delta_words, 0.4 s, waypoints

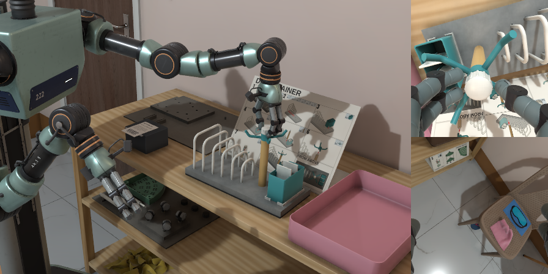R -156 615 918, 58 75 -30, 13 -45 -88, 126, tips 0 -75 146, 12 74 147, -12 74 147. L 191 604 1324, 0 100 0, -52 0 86, 34, tips 0 26 146, 12 -25 147, -12 -26 147. Base. Camera 1606, 1 43 90, 100 -1 0

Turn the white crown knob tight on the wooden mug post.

R right 0 tipaway 0t500500500i500500500m500500500 L near 1 ccw 51 open 1t500500500i500500500m500500500 B500500500
